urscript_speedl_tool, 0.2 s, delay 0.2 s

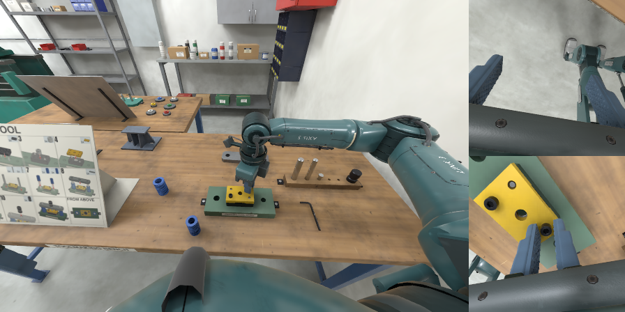R 47 396 306, 0 100 0, 46 0 89, 17. L -433 340 68, 0 100 0, 98 0 22, 97. Base. Head -13 41. Camera 474, 0 66 75, 100 0 0

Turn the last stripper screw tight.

speedl(in_tool([-0.001, 0.002, 0.001, 0.02, 0.00, -0.03]), a=5) # right
rq_move(255) # right
speedl(in_tool([0.000, 0.000, 0.000, 0.00, 0.00, 0.00]), a=5) # left
rq_move(30) # left
set_base([0.000, 0.000, 0.00])
set_head([0.00, 0.00])
